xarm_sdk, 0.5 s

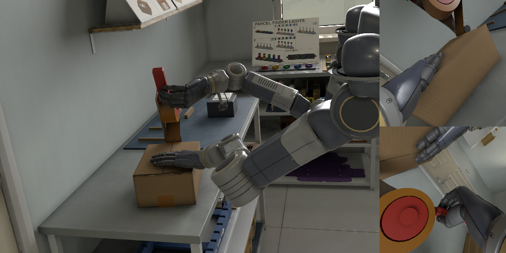R 657 -254 289, 99 10 10, -7 96 -28, 17, tips 12 25 125, 21 55 123, 4 60 125, -11 62 120, -27 63 110. L 597 -164 51, 45 -10 -89, -87 19 -46, 30, tips 56 -104 74, 27 -144 96, 5 -154 102, -17 -145 97, -40 -123 85. Base. Camera 106 1021 668, 33 -88 -33, -94 -31 -11
right.set_servo_cartesian([657.3, -254.0, 289.3, -70.9, 72.8, -66.0])
right.set_gripper_position(151)
right.move_thumb(12.1, 25.2, 124.9)
right.move_index(21.4, 55.0, 123.2)
right.move_middle(4.0, 59.6, 124.8)
right.move_ring(-11.3, 61.9, 119.9)
right.move_little(-27.4, 63.1, 110.0)
left.set_servo_cartesian([597.4, -164.0, 51.0, -152.6, -0.3, -102.6])
left.set_gripper_position(266)
left.move_thumb(56.3, -103.8, 74.4)
left.move_index(26.9, -144.2, 96.4)
left.move_middle(4.6, -153.5, 101.7)
left.move_ring(-17.3, -145.0, 97.3)
left.move_little(-39.5, -123.1, 84.8)
base.move(0.0, 0.0, 0.0)

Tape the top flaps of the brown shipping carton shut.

right.set_servo_cartesian([652.5, -228.9, 281.8, -74.3, 67.9, -69.1])
right.set_gripper_position(18)
right.move_thumb(29.9, 71.8, 102.4)
right.move_index(20.6, 47.9, 120.7)
right.move_middle(4.0, 54.8, 122.3)
right.move_ring(-11.4, 55.9, 117.9)
right.move_little(-34.7, 58.4, 109.2)
left.set_servo_cartesian([595.7, -161.6, 39.2, -153.8, 0.3, -102.6])
left.set_gripper_position(243)
left.move_thumb(56.7, -102.8, 75.6)
left.move_index(25.9, -141.1, 98.4)
left.move_middle(4.7, -148.5, 106.7)
left.move_ring(-17.3, -140.9, 101.4)
left.move_little(-40.0, -123.1, 84.6)
base.move(0.2, -0.1, 0.0)
